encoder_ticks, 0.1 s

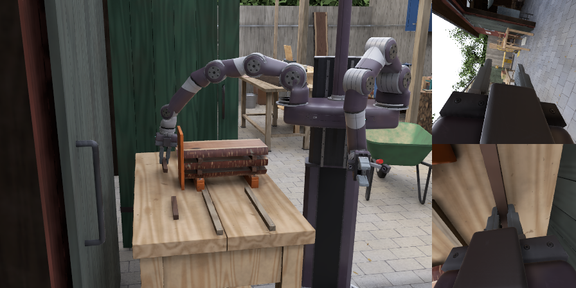R joints 89 74 14 50 5 35 -115, 81 -741 52, 5 -12 -99, 37 -92 13, 17. L joints -37 47 69 79 38 -101 -81, 450 62 170, 100 0 -1, -1 0 -100, 46. Torso joints 892. Base. Camera 1822 -125 630, -94 -20 -26, -21 98 0
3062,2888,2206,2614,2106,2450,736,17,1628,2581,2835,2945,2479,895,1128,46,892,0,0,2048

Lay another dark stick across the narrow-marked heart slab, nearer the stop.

3123,2798,2215,2672,2107,2488,675,0,1628,2581,2835,2946,2478,895,1128,46,892,0,0,2048
